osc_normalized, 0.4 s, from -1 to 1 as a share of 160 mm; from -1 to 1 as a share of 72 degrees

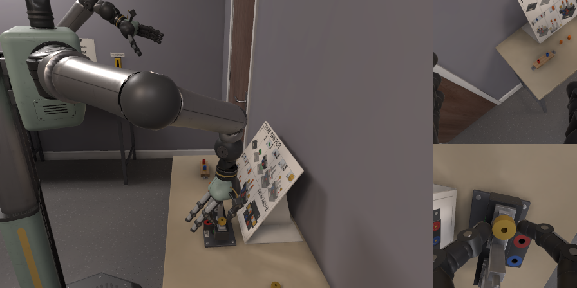R 428 -438 107, -4 1 -100, -100 7 4, 26, tips 0 -23 145, 23 97 133, 0 21 146, -23 97 134. L 449 308 528, 61 -56 -57, -79 -48 -38, 126, tips 0 76 145, 23 -74 147, 0 -74 147, -23 -74 147. Camera 77 -1025 657, 44 80 -41, 88 -47 3

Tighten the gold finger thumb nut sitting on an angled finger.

[0.002, -0.004, -0.004, -0.001, 0.000, 0.093, 0.62, 0.000, 0.010, 0.001, 0.000, 0.026, -0.019, 0.000, -0.012, 0.000, 0.000, 0.024, -0.026, -0.001, -0.002, 0.001, 0.000, 0.000, 0.000, -1.00, 0.000, 0.000, 0.000, 0.000, 0.000, 0.000, 0.000, 0.000, 0.000, 0.000, 0.000, 0.000]
